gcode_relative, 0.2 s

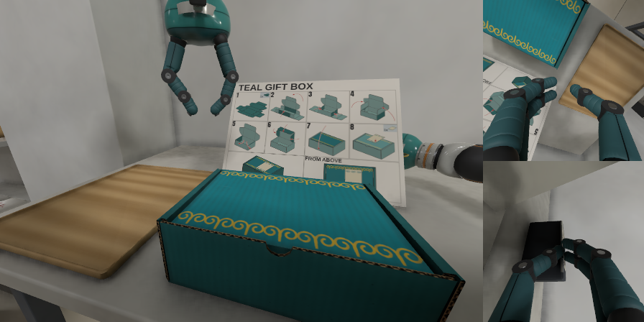R 746 -277 77, 79 62 -3, 3 1 100, 0, tips 0 -7 145, 12 5 146, -12 6 146. L 490 96 192, 0 0 -100, -25 97 0, 19, tips 0 19 146, 12 -18 146, -12 -18 146. Base. Head 5 18. Camera 196 9 193, 95 9 -30, 9 -100 0

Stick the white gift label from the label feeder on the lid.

T1 G91 G1 X-5.6 Y0.8 Z2.2
T1 M100 (thumb) 0.0 1.9 -2.8
T1 M100 (index) 0.0 -2.8 -2.7
T1 M100 (middle) 0.0 -2.5 -2.6
T2 G91 G1 X0.0 Y0.0 Z0.0 A0.0 B0.0 C0.0 S19.7
